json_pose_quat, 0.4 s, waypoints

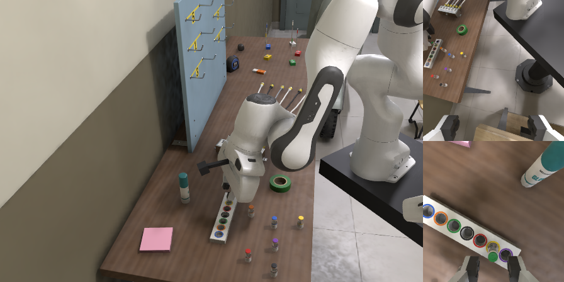R 591 -423 61, 31 -9 -95, -28 -96 0, 32. L 437 46 251, -20 -59 -78, -82 54 -19, 80. Camera 1034 272 782, -41 -72 -56, -85 52 -5
{"right": {"position": [0.591, -0.423, 0.061], "rotation": [0.024, 0.976, -0.140, 0.162], "gripper": 0.032}, "left": {"position": [0.437, 0.046, 0.251], "rotation": [0.236, 0.423, -0.844, 0.230], "gripper": 0.080}}

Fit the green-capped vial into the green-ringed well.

{"right": {"position": [0.590, -0.422, 0.046], "rotation": [0.023, 0.976, -0.139, 0.163]}}
